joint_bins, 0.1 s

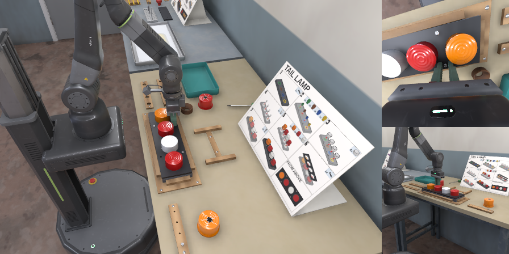R joints 9 24 116 0 40 0, 371 -113 47, 0 0 -100, 14 99 0, 15. Torso joints 446. Base. Camera 236 -892 760, 18 70 -69, 97 -25 0

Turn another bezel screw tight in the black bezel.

127 128 128 127 128 87 34 128 128 128 128
